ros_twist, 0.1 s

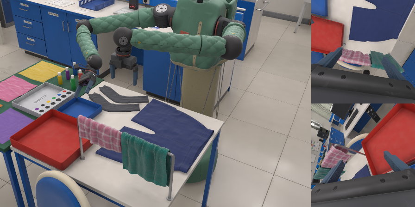R 862 -325 254, 86 19 -48, -15 -80 -58, 110. L 906 -21 458, 0 0 -100, 0 100 0, 110. Base. Camera 2046 732 1242, -74 -38 -56, -48 88 4

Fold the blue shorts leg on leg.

right_twist: {linear: {x: -0.010, y: -0.043, z: -0.067}, angular: {x: 0.65, y: 0.93, z: -0.78}}
right_gripper: {position: 0.110}
left_twist: {linear: {x: 0.000, y: 0.000, z: 0.000}, angular: {x: 0.00, y: 0.00, z: 0.00}}
left_gripper: {position: 0.110}
cmd_vel: {linear: {x: 0.000, y: 0.000}, angular: {z: 0.00}}
